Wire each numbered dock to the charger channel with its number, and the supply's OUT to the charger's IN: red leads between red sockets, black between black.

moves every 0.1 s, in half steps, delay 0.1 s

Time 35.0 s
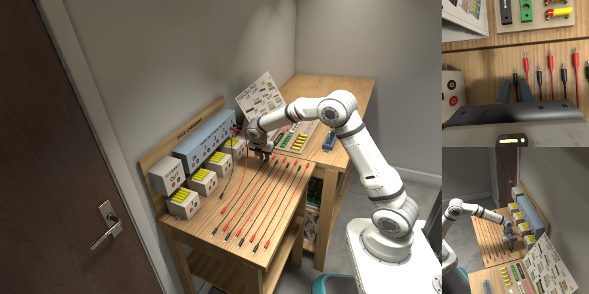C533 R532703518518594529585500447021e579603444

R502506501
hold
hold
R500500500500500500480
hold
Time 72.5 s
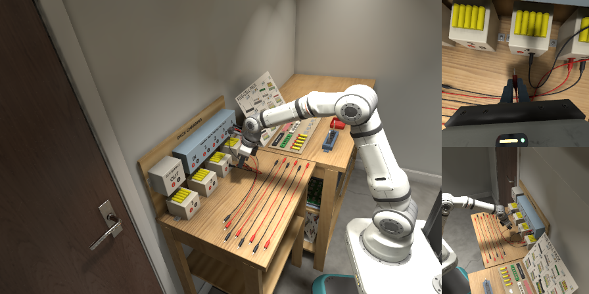C533 R499687489468594513540501592009e584596430

R470544520500520500500
R475536517500514500500
R484524510500508500500
R490512505
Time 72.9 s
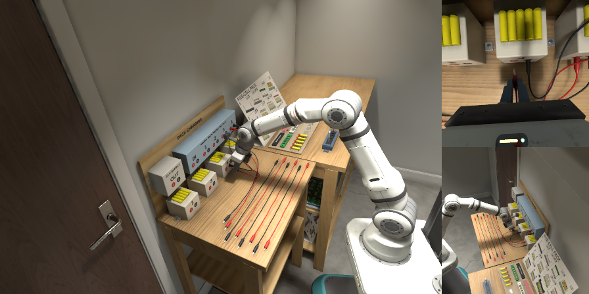C533 R493695493470594517551500586009e578599433

hold
hold
hold
hold
hold
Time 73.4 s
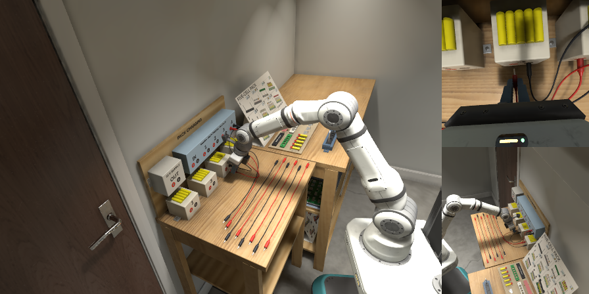C533 R492696494471594518552500585009e577600434

R495500503
R489500507
R485502508
R484500510
R484498510
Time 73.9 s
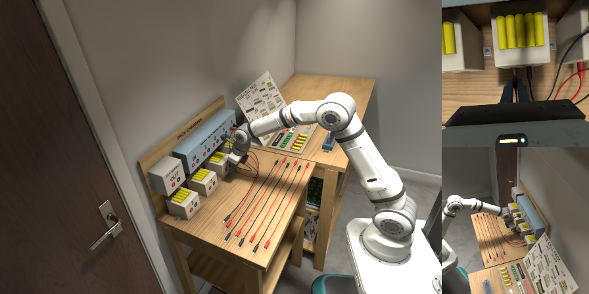C533 R490697495471594518552500585009e575602435

R481500513
R481502513
R481502513
R481502513
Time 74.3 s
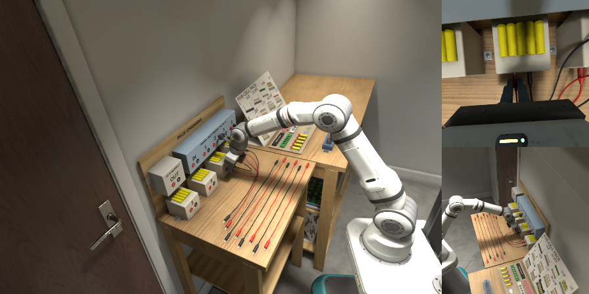C533 R488696496472594517552500585009e573604437

R479502514
hold
R487502508
R494502504
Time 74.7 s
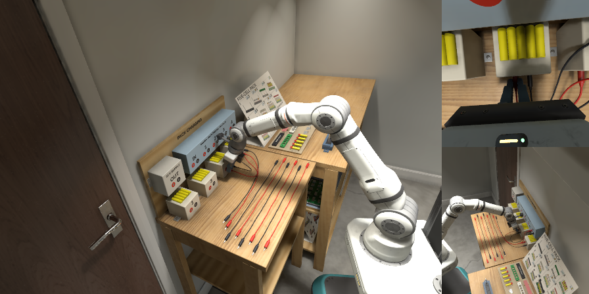C533 R487696497472595516552500585009e572604437

R502502501
R503502499
hold
hold
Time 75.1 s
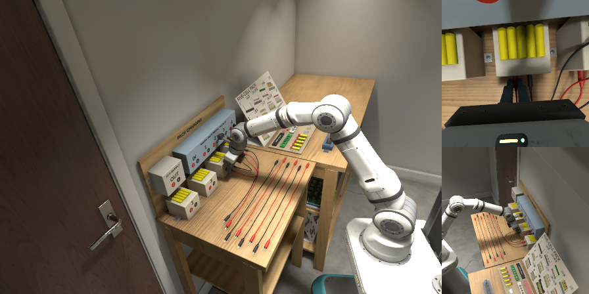C533 R487696497470594518552500585009e573603436

R503502499500500500512
hold
hold
hold
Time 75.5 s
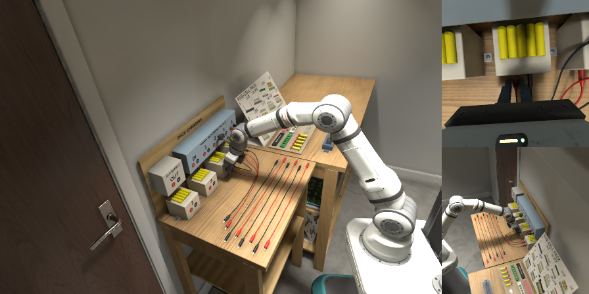C533 R487697496470594518552500585021e573603436

R502494501
R503488499
R508476494500496500500
R518462489500490500500
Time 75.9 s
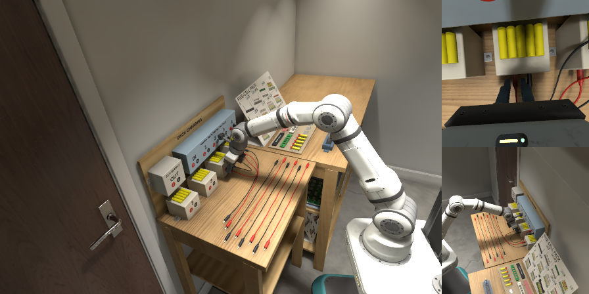C533 R488696496470594518552500585021e574603436

R529448482500482500500
R536438474500474500500
R534438467500468500500
R530448461500462500500
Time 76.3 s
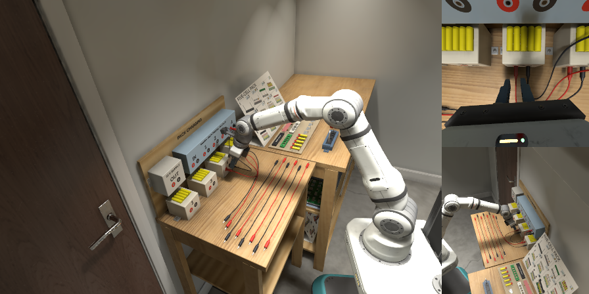C533 R493686493468594514542500591021e581598432

R516466452500460500500
R502486444499460497500
R490500436499460497500
R484510432500460500500
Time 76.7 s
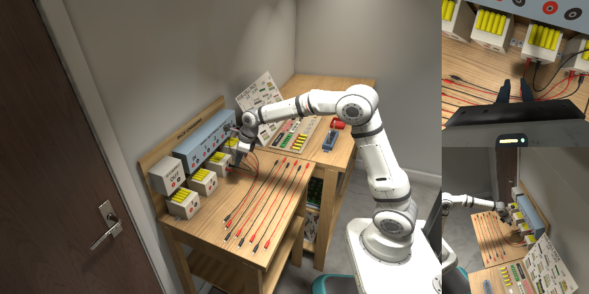C533 R496678483466594505515500599021e587594427

R483514429500460500500
R481516429500462500500
R481516431500460500500
R481514429500460500500
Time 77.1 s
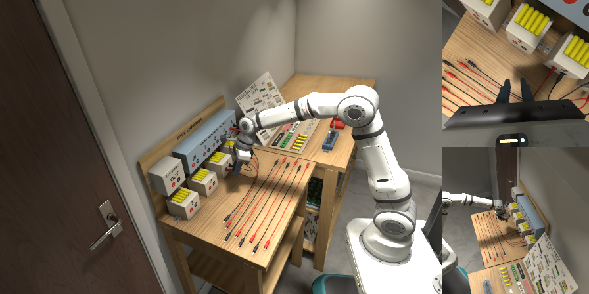C533 R492681467466594494483500598021e586593424

R483514429498460499500
R481516429498460499500
R483516429500460500500
R483514429499462502500
